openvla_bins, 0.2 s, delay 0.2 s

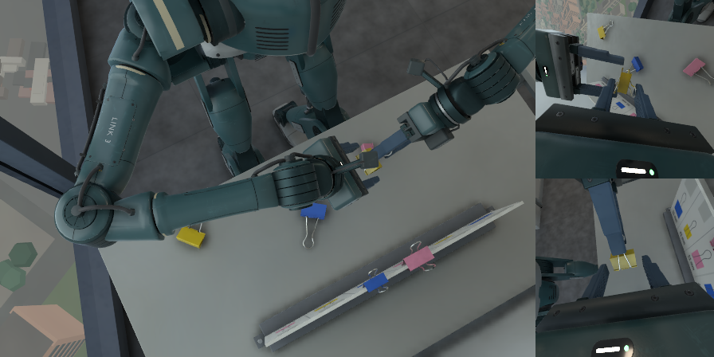R 168 -24 839, 61 -16 78, 47 86 -20, 59. L 204 -47 831, -63 49 60, 62 -15 77, 33. Base. Camera 1003, 1 -24 -97

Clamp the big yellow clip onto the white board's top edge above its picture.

117 137 135 152 105 177 147 147 138 120 162 127 91 49 128 128 128
